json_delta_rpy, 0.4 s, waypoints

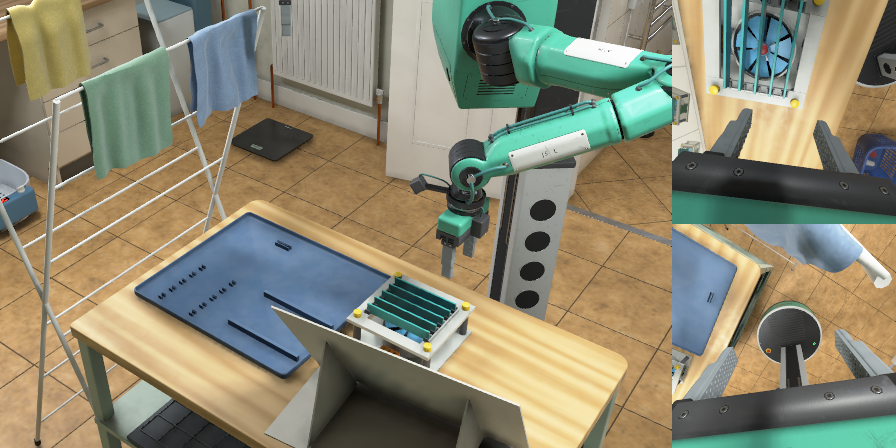R 498 -39 1297, 0 0 -100, 0 -100 0, 110. L 192 551 1055, 1 0 -100, -64 -77 0, 70. Base. Camera 503 1781 2018, -5 -82 -58, -100 6 1

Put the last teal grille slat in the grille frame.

{"right": {"position": {"x": 1.0, "y": 0.4, "z": 0.4}, "rotation": {"roll": 0.1, "pitch": 0.0, "yaw": 0.0}}, "left": {"position": {"x": -6.2, "y": 6.2, "z": 8.8}, "rotation": {"roll": 0.2, "pitch": 0.4, "yaw": 0.0}, "grip": 0.64}, "base": {"forward": 0.1, "left": 0.1, "turn_left": 0.0}}
